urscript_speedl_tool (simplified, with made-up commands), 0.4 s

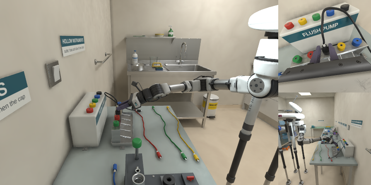R -104 368 760, -89 45 4, 5 -1 100, 26. Base. Camera 1325, 0 35 94, 100 -1 0

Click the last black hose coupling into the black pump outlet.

speedl(in_tool([0.003, 0.010, -0.174, 0.05, -0.65, -0.03]), a=5)
rq_move(194)
set_base([0.000, 0.000, 0.000])
